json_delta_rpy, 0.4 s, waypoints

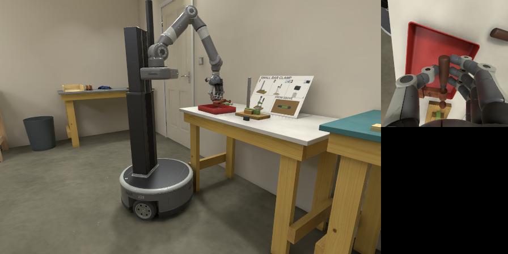R 451 182 858, -1 2 -100, 54 84 1, 20, tips 0 -23 175, 30 19 174, 0 19 174, -30 19 175. Base. Camera 646 -1454 1043, -23 94 -25, 97 23 -1

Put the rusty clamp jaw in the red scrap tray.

{"arm": {"position": {"x": -2.5, "y": 0.6, "z": -11.7}, "rotation": {"roll": -0.3, "pitch": -0.4, "yaw": 0.2}, "grip": 0.03, "thumb": {"thumb_x": 0.0, "thumb_y": 25.2, "thumb_z": -10.9}, "index": {"index_x": 0.0, "index_y": -11.6, "index_z": -4.1}, "middle": {"middle_x": 0.0, "middle_y": -12.5, "middle_z": -4.5}, "ring": {"ring_x": 0.0, "ring_y": -12.4, "ring_z": -4.9}}}
